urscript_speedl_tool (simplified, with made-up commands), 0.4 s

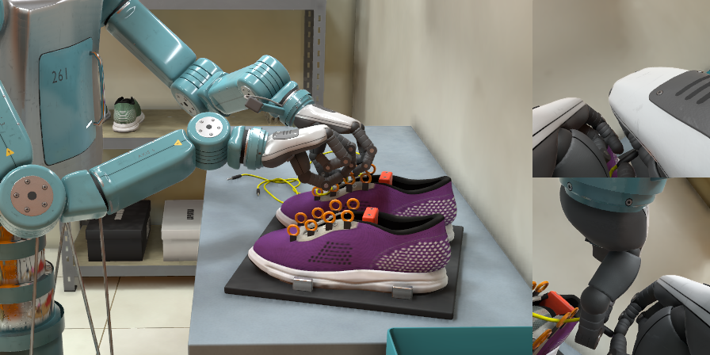R 128 425 1300, 72 70 -4, 69 -72 -10, 0, tips 18 39 106, 20 52 108, 6 45 62. L 134 432 1325, 23 88 -42, -92 33 19, 6, tips 18 -32 106, 18 -62 108, 6 -43 74. Base. Camera 555, 0 31 95, 100 -1 0

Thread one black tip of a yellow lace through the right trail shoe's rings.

right: speedl(in_tool([0.000, 0.000, 0.000, 0.00, 0.00, 0.00]), a=5)
right: rq_move(255)
right: set_thumb([0.000, 0.000, 0.000])
right: set_index([0.000, 0.000, 0.000])
right: set_middle([0.000, 0.000, 0.000])
left: speedl(in_tool([0.005, 0.001, -0.002, 0.00, 0.00, 0.00]), a=5)
left: rq_move(251)
left: set_thumb([0.000, 0.007, 0.001])
left: set_index([0.001, 0.016, 0.000])
left: set_middle([0.000, 0.000, 0.000])
set_base([0.000, 0.000, 0.000])
